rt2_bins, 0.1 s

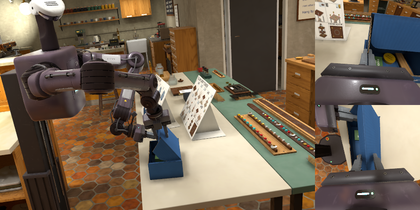R 473 -46 174, 11 35 -93, 99 2 13, 34. L 450 106 101, 94 1 -35, 1 -100 0, 2. Base. Camera 525 -1221 687, -4 95 -30, 99 1 -11

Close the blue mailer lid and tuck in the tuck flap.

0 128 128 128 127 127 128 179 128 128 128 129 127 127 186 128 128 128
